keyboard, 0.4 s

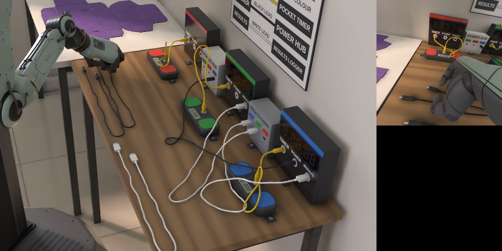R -249 890 1611, -6 90 43, 99 0 14, 11, tips 22 35 129, 23 78 131, 8 52 89, -13 48 79. Base. Camera 1702, 2 57 82, 100 -4 0

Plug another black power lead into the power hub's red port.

> d13 f23 w16 e20
